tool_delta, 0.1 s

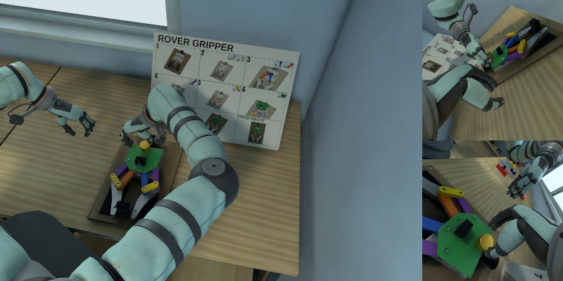R -182 713 550, 1 100 -1, -98 1 19, 40, tips -3 10 102, 18 62 105, 4 63 105. L -340 680 564, 0 100 -1, -100 0 -7, 24, tips 12 -21 104, 18 -58 105, 3 -57 105. Base. Camera 785, 3 78 63, 100 -4 0

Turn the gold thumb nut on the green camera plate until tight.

R518481500499501500494t515507502i500500500m500500500 L502499499500500500501t500500500i500500500m500500500 B500500500
